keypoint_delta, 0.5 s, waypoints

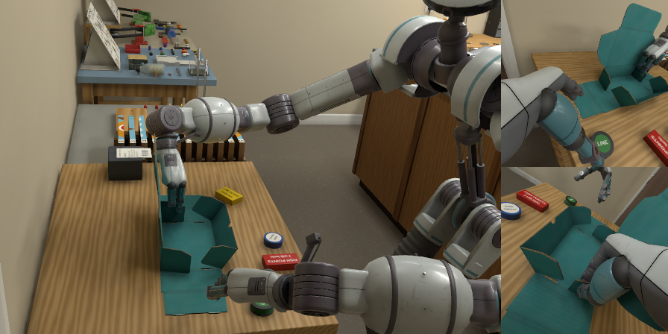R -141 756 1281, 7 100 1, 20 0 -98, 0, tips 21 47 152, 25 64 155, 9 56 78. L 66 714 885, 6 73 68, 100 -5 -4, 119, tips 21 13 152, 29 -128 154, 6 -130 154. Base. Camera 1610, 4 43 90, 100 -9 0

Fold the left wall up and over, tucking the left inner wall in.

R498511505505500496506499496t504528488i506473486m500500500 L489522499481502499519500499t500488501i501511501m500509500 B500500500
